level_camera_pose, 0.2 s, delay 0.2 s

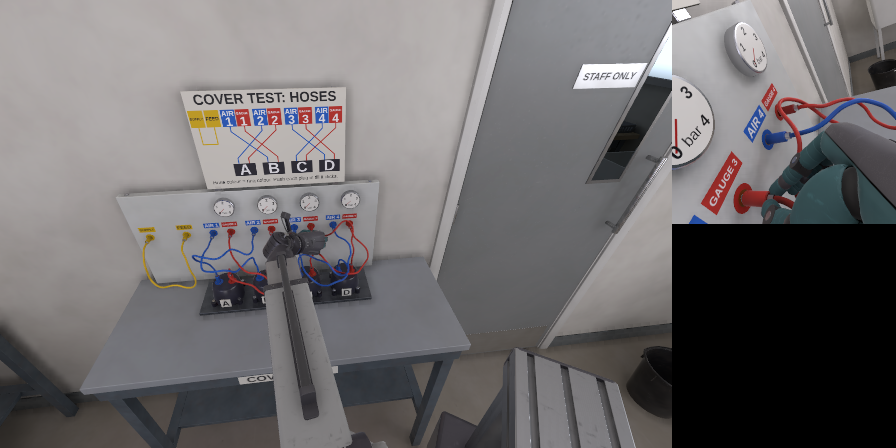R -88 628 835, -19 47 86, 98 17 12, 11, tips 20 40 121, 22 58 122, 4 74 123, -13 74 120, -28 76 107. Base. Head -64 35. Camera 1696, 0 57 82, 100 0 0
R478657459481547586598517512011t500500500i500500500m500500500r500500500l500500500 B500500500 E500500

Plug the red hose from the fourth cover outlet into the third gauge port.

R477657461480547586598517513000t508517493i500491497m500499499r500500499
